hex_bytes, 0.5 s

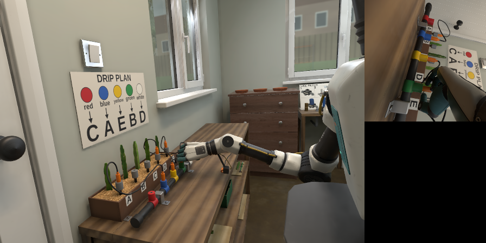R -38 339 914, -68 40 62, -72 -21 -66, 11, tips 17 28 107, 18 66 108, 6 43 73, -10 40 64, -22 40 57. Base. Camera 409, -1 18 98, 100 8 0

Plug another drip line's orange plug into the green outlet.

7FB80277F800800800D647FF8167EE7FB80E7FF8008008008017FE8117FF7FF80F800800800
